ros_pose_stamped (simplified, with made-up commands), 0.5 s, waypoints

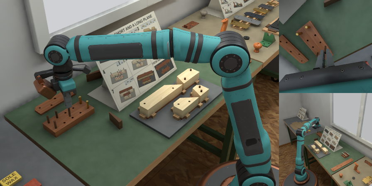R 800 87 968, 0 0 -100, -65 76 0, 7. Base. Camera 340 978 1730, 17 -79 -60, -98 -20 -1
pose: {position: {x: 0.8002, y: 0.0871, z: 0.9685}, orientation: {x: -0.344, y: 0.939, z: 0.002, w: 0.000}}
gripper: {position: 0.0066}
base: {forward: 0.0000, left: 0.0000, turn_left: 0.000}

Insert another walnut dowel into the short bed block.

pose: {position: {x: 0.6189, y: 0.0149, z: 0.9978}, orientation: {x: -0.344, y: 0.939, z: 0.002, w: 0.000}}
gripper: {position: 0.0000}
base: {forward: -0.0001, left: 0.0000, turn_left: 0.000}
